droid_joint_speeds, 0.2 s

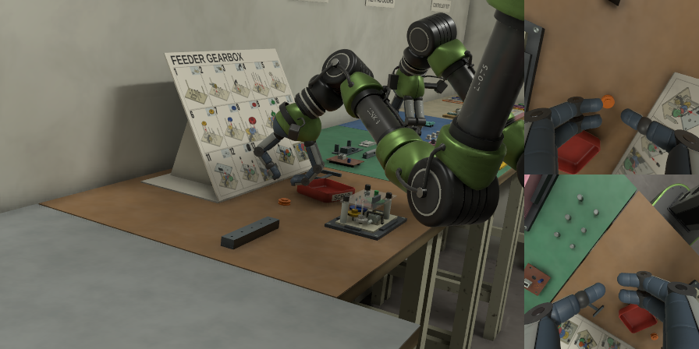R joints 3 -5 141 -26 -102 -152, 403 -288 118, 0 0 -100, -71 71 0, 15, tips 0 -16 130, 12 15 131, -12 15 130. L joints -35 10 108 -35 -86 -135, 519 11 46, 11 4 -99, 94 31 11, 22, tips 0 20 129, 12 -19 130, -12 -19 131. Torso joints 538. Base. Camera -87 1169 391, 48 -84 -25, -86 -51 9

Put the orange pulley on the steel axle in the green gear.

[0.00, 0.00, 0.00, 0.00, 0.00, 0.00, 0.88, 0.000, 0.000, 0.000, 0.000, 0.000, 0.000, 0.000, 0.000, 0.000, -0.04, -0.01, -0.19, -0.03, 0.14, 0.14, 0.82, 0.000, 0.000, 0.000, 0.000, 0.000, 0.000, 0.000, 0.000, 0.000, 0.000, 0.000, 0.000, 0.00]
